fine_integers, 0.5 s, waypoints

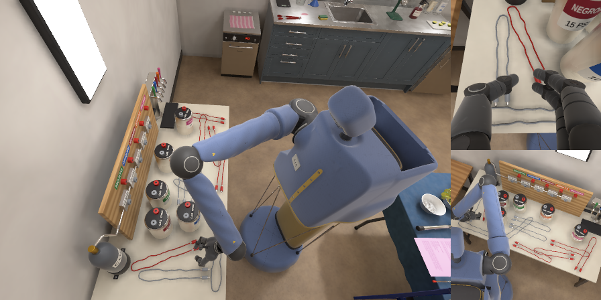R 644 94 144, 52 -19 -84, -37 -93 -2, 27, tips 0 -26 177, 15 24 178, -15 24 178. Base. Camera 657 349 1460, -21 -53 -82, -95 29 6
64437,9396,14420,28734,-5556,8662,2656,0,-2551,17659,1517,2355,17834,-1517,2354,17833,0,0,0

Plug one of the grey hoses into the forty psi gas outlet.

57527,-6890,23694,27483,-12894,6122,2677,0,-2516,17698,1517,2385,17843,-1517,2385,17843,-2,18,2
